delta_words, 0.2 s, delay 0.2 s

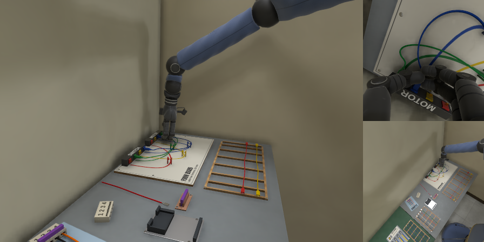R -61 423 1178, -11 99 8, 20 10 -97, 0, tips 0 -9 158, 15 4 160, -15 5 161. Base. Camera 446, 1 27 96, 100 -4 0

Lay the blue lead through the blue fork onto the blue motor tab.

R left 18 up 3 away 3 tipaway 0t500503498i500496498m500493496 B500500500
